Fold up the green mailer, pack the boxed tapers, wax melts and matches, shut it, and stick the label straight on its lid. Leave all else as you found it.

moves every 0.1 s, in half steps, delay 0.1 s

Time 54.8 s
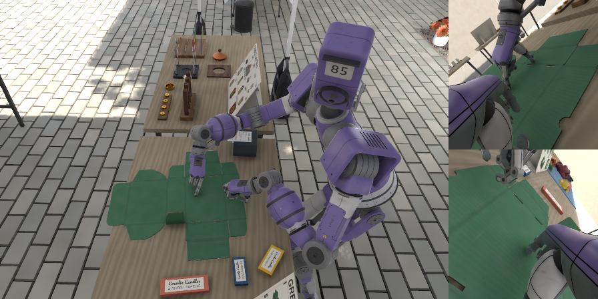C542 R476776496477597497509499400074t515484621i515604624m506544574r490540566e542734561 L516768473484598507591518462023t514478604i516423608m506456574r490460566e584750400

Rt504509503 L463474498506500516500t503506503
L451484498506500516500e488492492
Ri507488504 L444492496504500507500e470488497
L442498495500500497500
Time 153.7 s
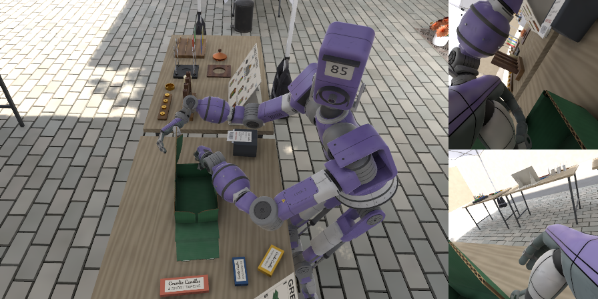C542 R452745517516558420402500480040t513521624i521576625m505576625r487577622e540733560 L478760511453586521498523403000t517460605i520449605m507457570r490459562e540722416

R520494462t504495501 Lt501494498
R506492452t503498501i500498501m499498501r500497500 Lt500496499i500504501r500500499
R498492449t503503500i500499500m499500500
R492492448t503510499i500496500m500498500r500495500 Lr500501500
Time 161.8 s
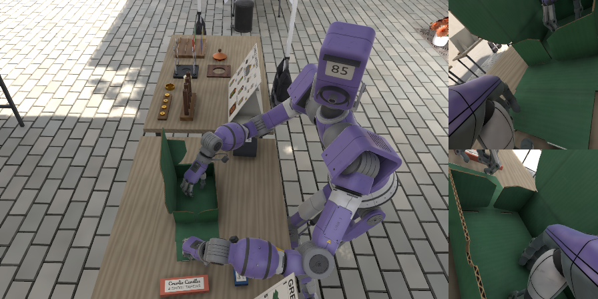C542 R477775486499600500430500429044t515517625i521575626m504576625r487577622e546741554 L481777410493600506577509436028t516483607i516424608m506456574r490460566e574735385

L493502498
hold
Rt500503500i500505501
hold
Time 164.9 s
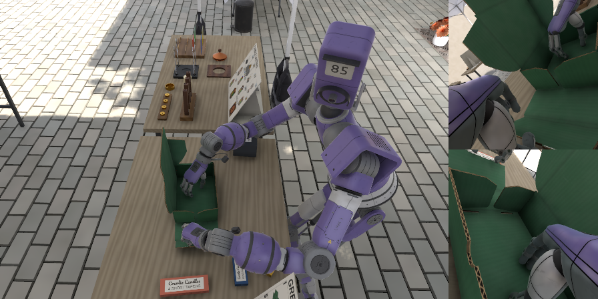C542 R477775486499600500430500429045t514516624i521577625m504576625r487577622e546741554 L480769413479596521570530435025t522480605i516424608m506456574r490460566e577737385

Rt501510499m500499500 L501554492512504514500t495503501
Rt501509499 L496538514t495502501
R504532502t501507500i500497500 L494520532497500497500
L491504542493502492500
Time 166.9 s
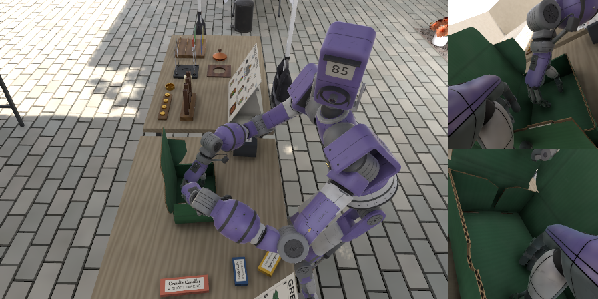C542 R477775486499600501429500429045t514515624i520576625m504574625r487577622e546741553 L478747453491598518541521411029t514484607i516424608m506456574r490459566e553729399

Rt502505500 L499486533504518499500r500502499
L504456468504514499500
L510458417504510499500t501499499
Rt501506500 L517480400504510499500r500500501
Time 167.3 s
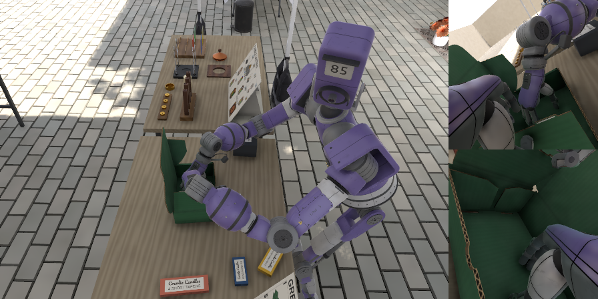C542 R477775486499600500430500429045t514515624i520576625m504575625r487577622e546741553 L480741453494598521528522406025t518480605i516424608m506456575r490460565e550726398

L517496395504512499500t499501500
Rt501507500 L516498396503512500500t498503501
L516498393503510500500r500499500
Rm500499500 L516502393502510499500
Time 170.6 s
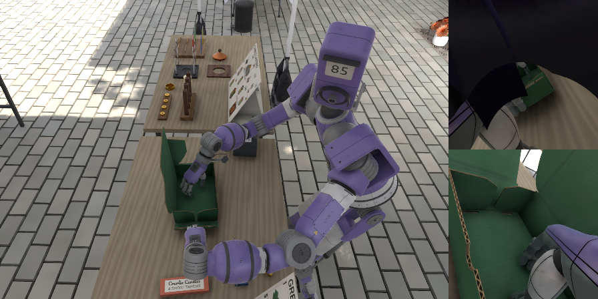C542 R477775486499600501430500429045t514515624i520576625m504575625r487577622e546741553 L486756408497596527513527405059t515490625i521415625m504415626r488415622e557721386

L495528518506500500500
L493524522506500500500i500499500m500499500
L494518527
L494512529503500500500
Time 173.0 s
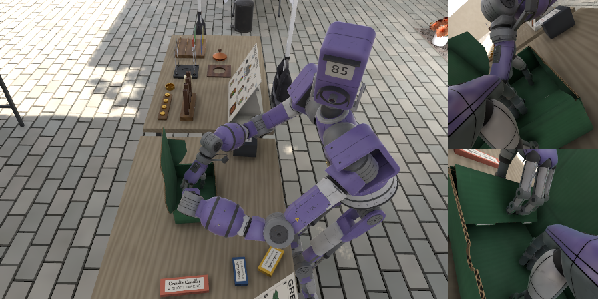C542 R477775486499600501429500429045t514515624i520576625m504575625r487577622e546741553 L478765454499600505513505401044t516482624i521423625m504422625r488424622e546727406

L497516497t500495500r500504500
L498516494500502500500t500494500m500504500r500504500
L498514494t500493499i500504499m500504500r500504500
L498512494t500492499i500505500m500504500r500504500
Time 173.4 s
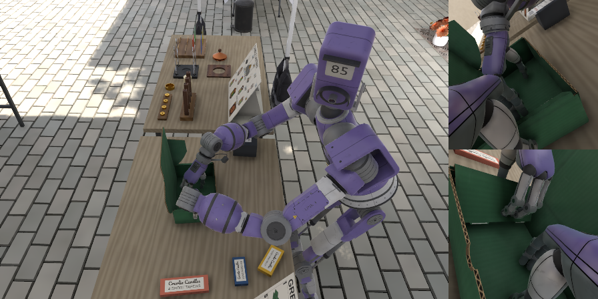C542 R477775486499600501430500429045t514515624i520576625m504575625r487577622e546741553 L478767453499600500511500401035t515477624i521428625m504427625r488429622e546726407

L498512494502502499500t500492498i500506499m500504499r500502500
L498512494t501491498i500506499m500504499r500502499
L497510497t501491498i500506499m500504500r500502499
L497510497500502500500t501491498
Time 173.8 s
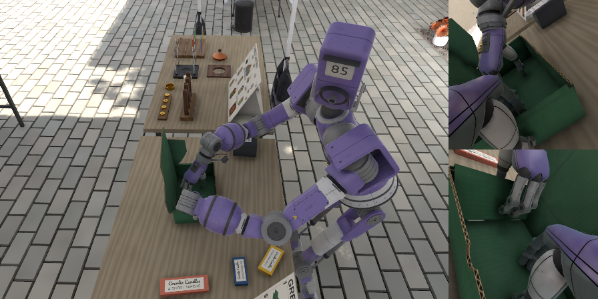C542 R477775486499600501430500429045t514515624i520576625m504575625r487577622e546741553 L478769452500600501510501401026t515472623i521432624m504431624r488432621e546727407

L497512497t501490498i500506499m500503500
L497512497t500490498i500506499m500503499
L499512496502502499500t500489498i500507499m500504499
L499512496t501488497i499507498m500504499
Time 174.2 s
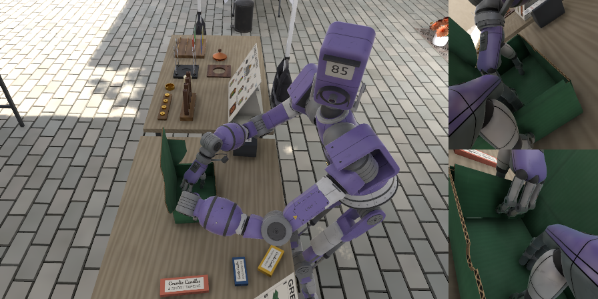C542 R477775486499600501430500429045t514516624i520576625m504575625r487577622e546741553 L478770451500600500509500400019t516469623i521435624m504434624r488433621e546727407

L497512497t501488497i499509498m500505499r500501500
L497512497t501487496i500510497m500505499
Lt501486496i500510497m500505499
L497510497t501485495i500511497m500506498r500501500
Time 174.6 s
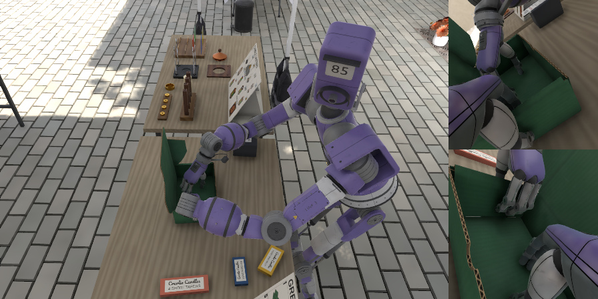C542 R477775486499600501429500429045t514516624i520576625m504575625r487577622e546741553 L478770451500600501509501400015t516466622i521437624m504436624r488434621e546727407

hold
L499510498t501484495i499512497m500506498r500502500
Lt501483494i499512496m500507498
Lt501481494i499513496r500502500
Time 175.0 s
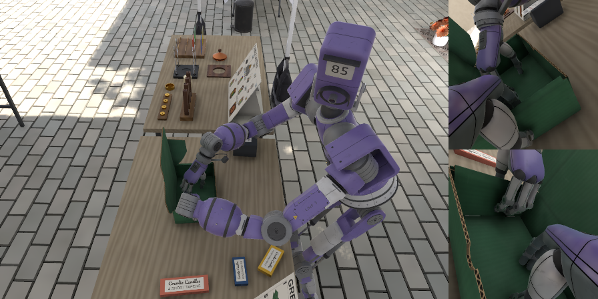C542 R477775486499600501429500429045t514516624i520576625m504575625r487577622e546741553 L478770450500600501509501400013t515465622i521438625m504437624r488436621e546727406

Lt502480493i500514495m501508497r500502500
hold
Lt502479492i500516495m501509497r500502500
Lt502478491i499516494r500503499
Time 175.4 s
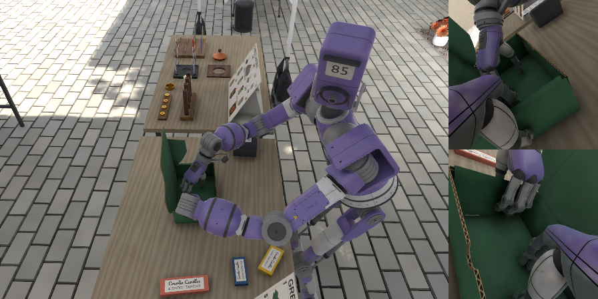C542 R477775486499600501429500429045t514516624i520576625m504575625r487577622e546741553 L478770450500600501509501400011t516464622i522438624m505438624r488437621e546727406

hold
hold
hold
L499504498511500501500
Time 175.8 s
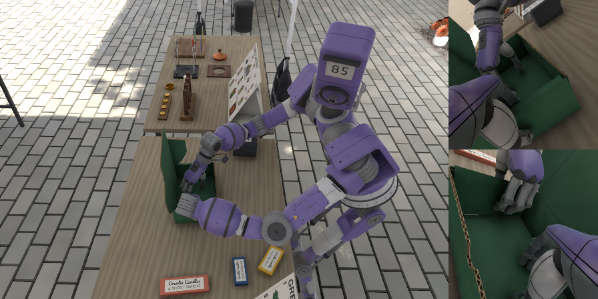C542 R477775486499600501429500429045t514516624i520576625m504575625r487577622e546741553 L478770450500600501509501400010t516464622i521439624m505439624r488438620e546727406

L499498498521498503500t502478491m500509496
L499494498525498502500
L499490498523498502500
L497494500506500500500
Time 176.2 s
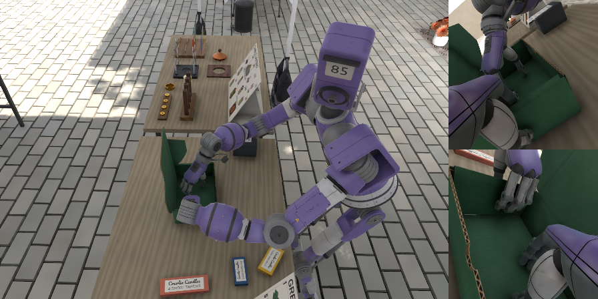C542 R477775486499600501430500429045t514515624i520576625m504575625r487577622e546741553 L478770450499599514510514401010t515464622i521439624m505439625r488438621e549729405

L497498503487500498500t504476491i499517494m500510496
L497502505477500498500
L495506504475500498500
L497510503473500497500
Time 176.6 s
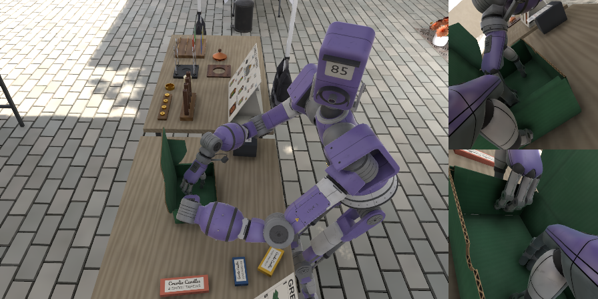C542 R477775486499600501430500429045t514515624i520576625m504575625r487577622e546741553 L478770450499600502510502400008t515464623i520441624m504440624r488439620e547727406

L497512503473500497500
L497516503473500497500
L497516503478500496500t503476489i500513494r500501500
L497514497496500498500
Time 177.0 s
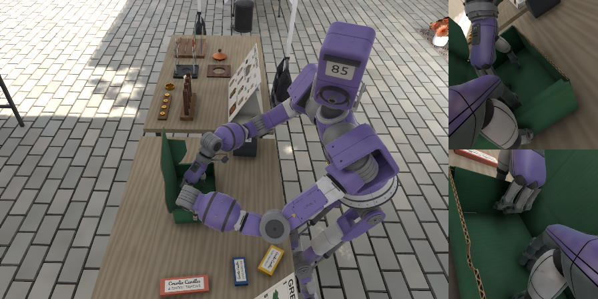C542 R477775486499600501429500429045t514516624i520576625m504575625r487577622e546741553 L478770450501599485510485402005t515464623i520444624m504443623r488440620e544724409

L499510493516500500500
L499508490525500502500
L498506491525500502500
L498506494517500501500
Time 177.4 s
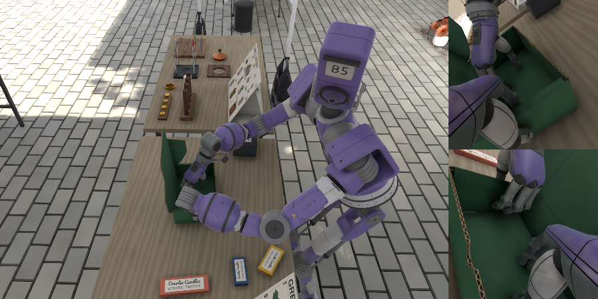C542 R477775486499600501429500429045t514516624i520576625m504575625r487577622e546741553 L478770449500600497509497400004t515461622i521443624m504442624r488441620e546727406

Lt503479491i499513495m500508496r500501500
L499506498
hold
R504528502 Lt503478491i499515494m500509496r500502500
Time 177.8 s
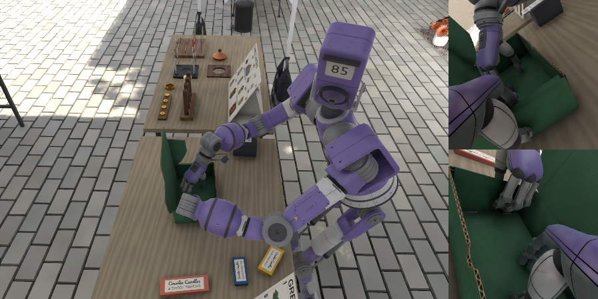C542 R477775486499600501430500429045t514516624i520576625m504575625r487577622e546741553 L478770449500600500509500400004t515461622i521442624m504442624r488441620e547727406

R504502502
R504474502
R501460502 L499508498m501509496r500503499
R500462500498498501500t501502500i501498500m500498500r500496500
R504462489498486507500t500504500i501495500m500496500r500494500
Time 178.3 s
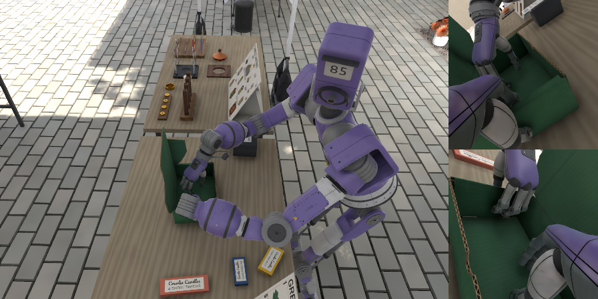C542 R477770486500600501430500429039t515521624i521574625m504575625r487577622e545739554 L478770449500600500509500400003t515461622i522443624m504442624r487442620e547727406

R510454478499476514500t500504500m500496500r500494500
R519454470497470518500t500504500i500495500m500496500r500494500
R529458467496470517500t500504500i500496500m500496500r500494500
R535464464498470515500t500504500i500496500m500496500r500494500
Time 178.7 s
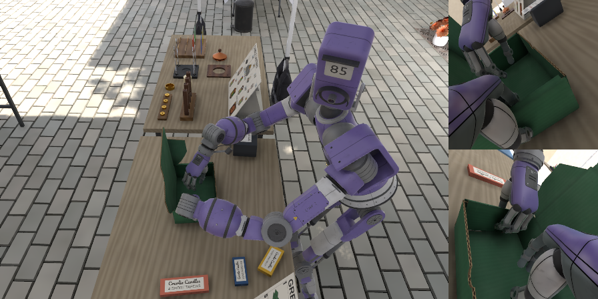C542 R480760481489599498444492418029t515526624i521569625m504570625r487569622e543738556 L478770449500600500509500400003t516461622i522443624m504442624r487442620e547727406

R539466463498470515500t500504500i500495500m500496500r500494500
R542470460496470517500t500504500i500495500m500496500r500494500
R542476460497470518500t500504500i500495500m500496500r500494500
R541482459497468518500t500505500i500495500m500496500r500494499
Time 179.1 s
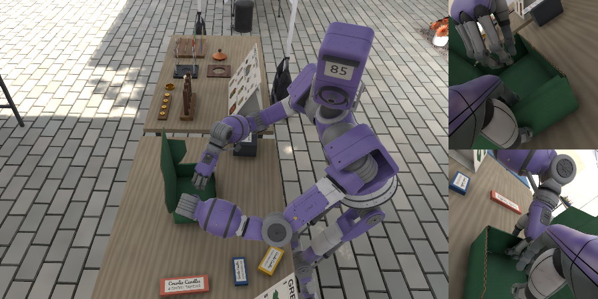C542 R488753473477597493465485407019t515530625i521563625m504565625r487561622e543738556 L478770449500600500509500400003t516461622i522443624m504442624r487442620e547727406

R537486460496470517500t500505500i500495500m500496500r500494499
R531490460498470515500t500505500i500495500m500496500r500494500 Lt503479491r501504499
R525496459498470515500t500505500i500495500m500495500r500495500
R515502463497470518500t500505500i500495500m500495500
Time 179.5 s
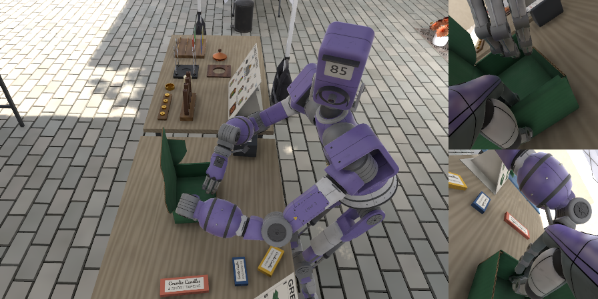C542 R496749464467593485490480402007t515536625i521557626m504560625r487554622e543738554 L478770450500600500509500400003t516461622i522443624m504443624r488442621e547727406

R504506465497470518500t500505500i500495500m500495500
R490510467496470517500t500505500i500496500m500495500
R479516470498472515500m500495500
R484518482498482510500t500504499i499496499m500499500
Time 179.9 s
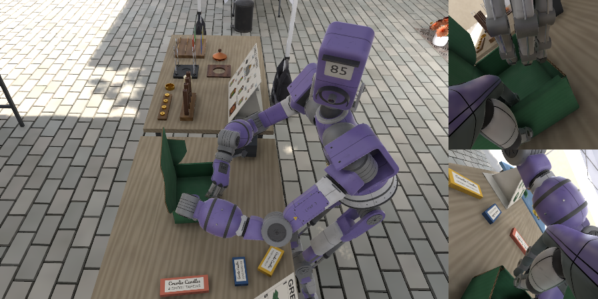C542 R495751456460588475515479403000t515541625i522552626m504554625r487551621e540737552 L478770450500600500509500400003t516461622i522443624m504443624r488442621e547727406

R495516494t501514495i499491497m500498499
R499510498m500498499 Lr500504498
Rt501506498i499495498m500499500
Rt501503499i499497499m500501500
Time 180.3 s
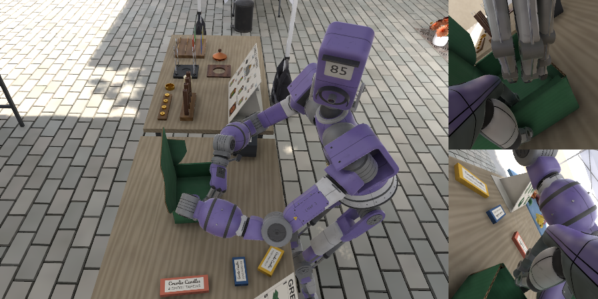C542 R494753454458586472520479404000t514543625i521551626m504552625r487551621e540737552 L478770450500600500509500400003t516461622i522443624m504443624r488443620e547727406

Rt501502499i500498499
hold
Rt501505498
Rt501505498
Rm500499500
hold
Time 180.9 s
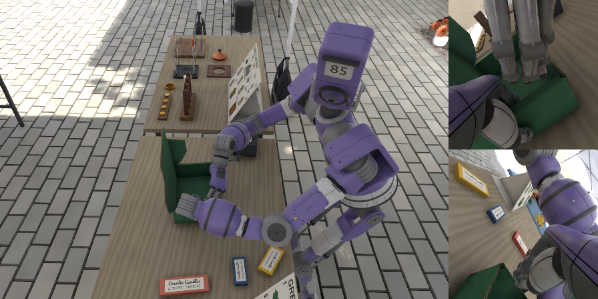C542 R494753454458586472520479404000t514541624i522549625m504552625r487551621e540737552 L478770450500600500509500400003t516461622i522443624m504443624r488443620e547727406

hold
Lt503479492i498514495r501505498
R500504500 Lt503482493i498512495
R498512501i500501500 Lt502485494i499510496m500507496r501504498
R497520503 Lt502486495i500509497m500507497
R497524503 Lt502488496i500507497m500506497r500503498
R498526501t501504499 L500510497t502489497i500507498
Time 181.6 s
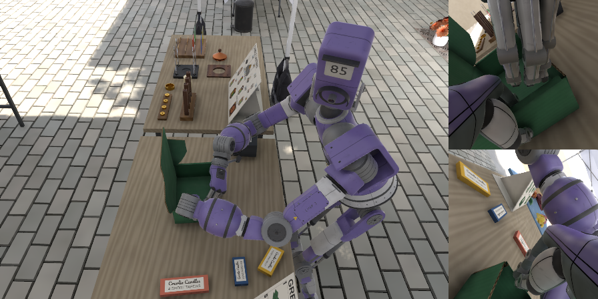C542 R494757454458586472520479404000t514541624i521549625m504552625r487551621e542738552 L478770450500600500509500400004t515462623i520443624m504443624r488443620e547727406

R500528503t501504498 L500512497i500506498m500505498
R500528503 L500514497r500502499
Rt501505498 L500516497r500501499
R499514498 L500518497i500504498m501504498
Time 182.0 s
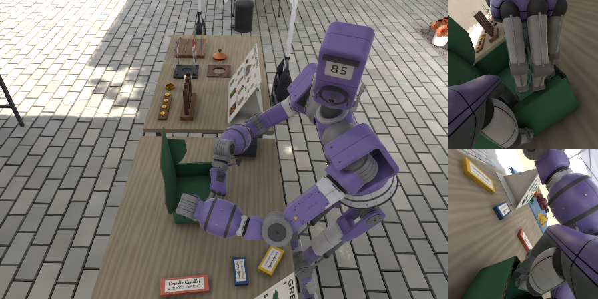C542 R494760455458586471520478405000t514540624i521549625m504549623r487551621e543739553 L478771450500600500509500400004t516463624i521444624m504444623r488443619e547727406

R499512498
Lt501488496i500503499m500503499r500499500
hold
hold
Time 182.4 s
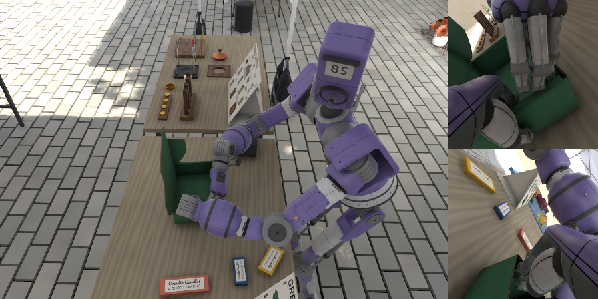C542 R494760455458586471520478405000t514540624i521549625m504549623r487551621e543739553 L478771449499600500509500400004t516463623i521444624m504444623r488442619e547727406

R500498494 Li499505499r500497502
R499484490
R500472484502502499500
R499470487
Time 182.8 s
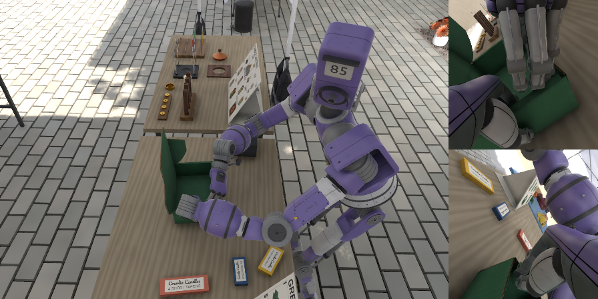C542 R494757453458587472519479404000t513540624i521548625m504551625r487551621e542738551 L478771449500600500509500400004t516463623i520444624m504444623r488440621e547727406

R501482492500502500500i501503500
R497500497t501505498
R498518501 Lt501490497
R498526504i501501500r500496500
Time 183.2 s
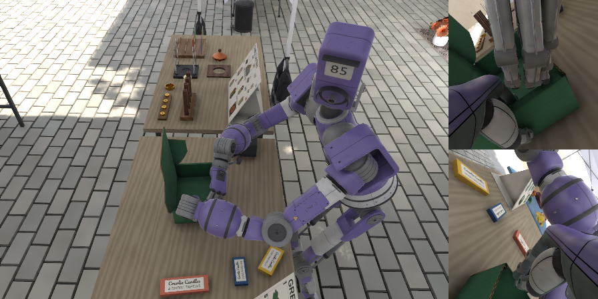C542 R494755452458586472519478404000t513541623i522549625m504552625r487551621e541738550 L478771450499600500509500400004t515463623i520443624m504443623r488440621e547727406

R500538506 L500516497
R498546507 L499518498t501489496i500506498m501505498
R498548507 L499520498
R498548507 L500520497
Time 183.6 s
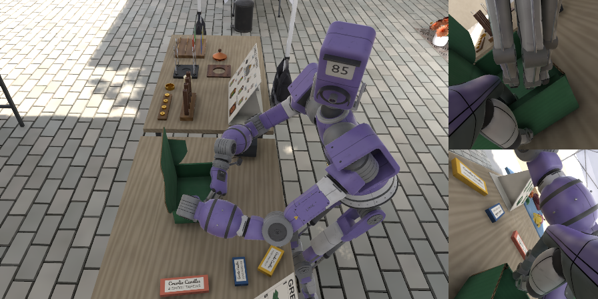C542 R494756452457585470519476405000t513540623i522547625m504552625r487547621e542739551 L478772450499600500510500400004t515463623i520444624m504443623r488440621e547727407

Ri501504501r500503500 L500520497
Rt501504499i501504501
hold
hold
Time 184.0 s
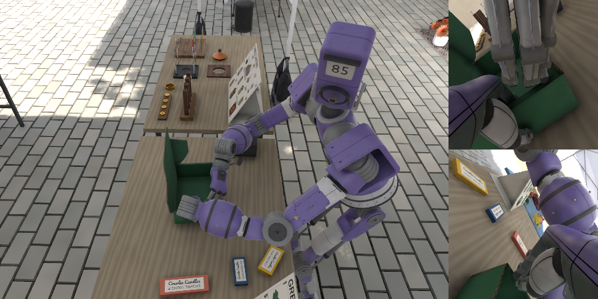C542 R494756452457585470519476405000t513540624i521548625m504552625r487550621e542739551 L478773450499600500510500400004t515463623i520444624m505443623r488440621e547728407

L500512497t501491498i500504499m500504499
Lt500497500i500501500m500501500
L499510498t500501500i500499500m500499500
L497506497i500499500m500499500r500498500
L497502497t500502500i500498500m500498500r500497500
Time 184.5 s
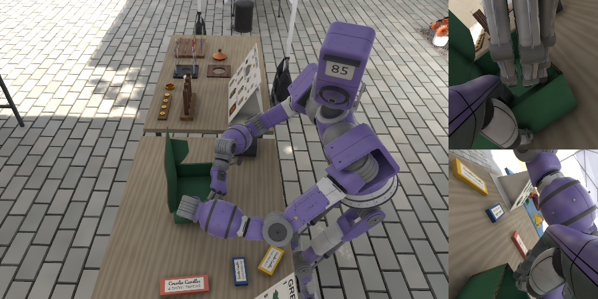C542 R494756452457585470519476405000t513540624i521548625m504552625r487550621e542739551 L478773450500600500510500400007t514465624i520443625m505442623r488440621e547728407

L497492497t500502500i500498500m500498500r500497500
L497460497t500506500i500493500m500494500r500494500
R497544505 L496428498503498500500t501503500i500497500m500497500r500498500e494478478
R498530504 L498412494510488502500t501507500i500492500m500492501r500494501
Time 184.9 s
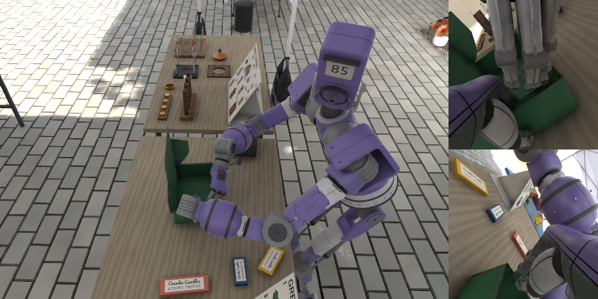C542 R494756452457585470519476405000t513540624i521548625m504552625r487550621e542739551 L478767449499600500510500400016t514469624i521438625m505438624r488434621e547725404

R497516503 L502414490518480505500t500512501i500489501m500488502r500489501
R498500501 L502408487522476507500t500517501i500484501m500484502r500488501
R494488500504498499500 L501402489522474507500t500518500i500482500m500483500r500487501
R468486496i501502500 L501396492521474508500t500517500i500483500m500484500r500485500
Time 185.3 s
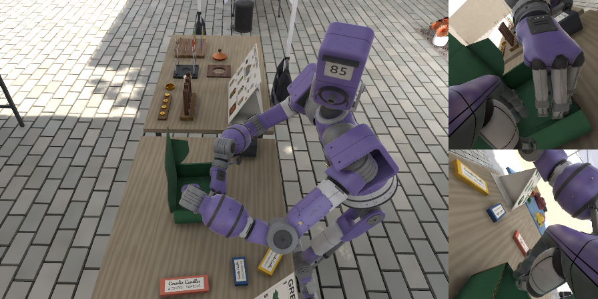C542 R493755453459587472519479404000t513541623i522549625m504552625r487550621e540738551 L478744448493599515527516405051t515486625i521420626m504420626r488421622e551725396

R445494492 L499396493521476508500r500488499
R458506491 L493398492522476507500
R483512496 L489402494522476507500
R498520501 L485406498522474510500
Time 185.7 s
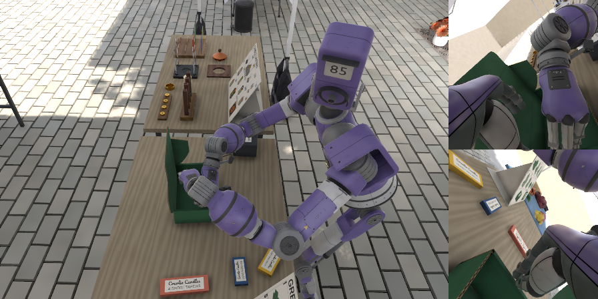C542 R485755451459587472520479404000t513541623i522549625m504552625r487550621e537735547 L477721447483595528542532415072t515497625i521409626m504410625r488409621e551722393

R501526502i500502500 L480414501522474510500
R501532502 L471426504521474508500
R500542503 L461442507521474508500
R498542504 L452462512522476507500
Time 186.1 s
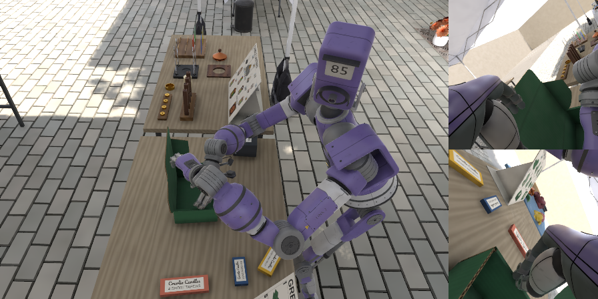C542 R486756451458586470520477405000t512540624i521547624m504552625r487550621e538736547 L472705448472589536553546429073t515497625i521409626m504410625r488409621e549721394

R498542504 L442478516524476509500
R498542504i502505501 L431500521522474510500
Ri502505501 L428522523521474508500
L451546516512484505500
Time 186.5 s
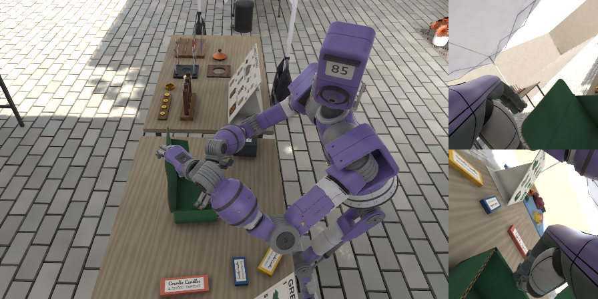C542 R486756451457585470520476405000t512540624i521547624m504552625r487550621e538736547 L459701452459580544561560449073t515497625i521409626m504410625r488409621e547724401

Rt501504498 L481564506
L494566500500502503500
L496556498501508504500
L496534498504520505500
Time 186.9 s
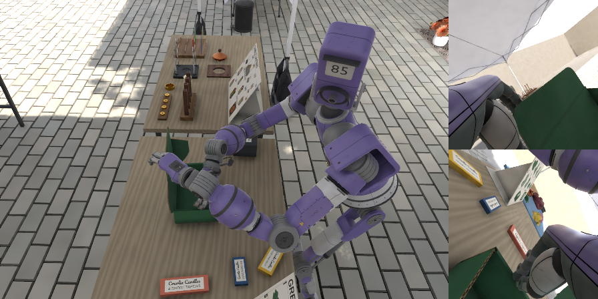C542 R486756451457585470520476405000t512540623i521547624m504552625r487550621e538736547 L456713454456577546561563453073t515497625i521409626m504410625r488409621e551730403

L497514500504530507500
Ri502505501 L497504500505536509500
Rt501503499i502506501 L497502500505536509500i501501500
Ri502506501 L497500500505536509500
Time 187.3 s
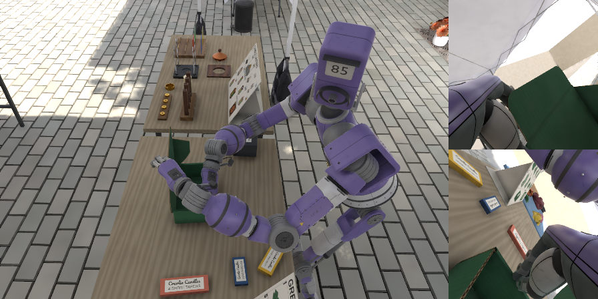C542 R486756451457585470520476405000t512540623i522547624m504552625r487550621e538736547 L456716454463573558546568443073t515497625i521409626m504410625r488409621e548727405

Ri502506501 L497500500505536509500
Ri502506501 L497502500503534513500
Ri502506501 L498502501500534516500t498498500
Ri502506501 L503502503495530518500t496497500i500500499
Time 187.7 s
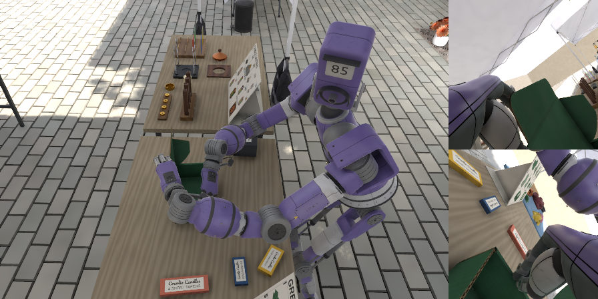C542 R486756451457585470520476405000t512540623i522547624m504552625r487550621e538736547 L457715455475568569520573435075t519499624i521409626m504410625r488409621e541719408

Ri502506501 L505504506487526522500
Ri502506501 L508506506484526524500t493496500
Ri502506501 L508506509483524526500t490496500
Ri502506501 L506508510480520526500t488496500
